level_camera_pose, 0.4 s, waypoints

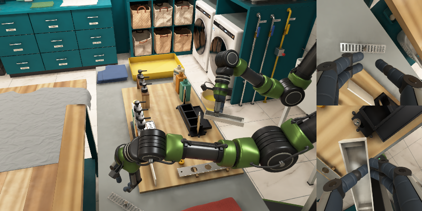R 254 679 880, 2 100 1, 36 -1 93, 0, tips 0 -9 145, 12 6 147, -12 6 147. L -124 698 527, -20 98 -1, -81 -16 56, 21, tips 0 20 146, 12 -18 147, -12 -18 147. Base. Camera 835, -1 59 81, 100 1 0
R564670470502600501536499593000t500500500i500500500m500500500 L469674382480598499419484556021t500500500i500500500m500500500 B500500500

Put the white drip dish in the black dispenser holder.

R567669491503600501577497564000t500512494i500490495m500489495
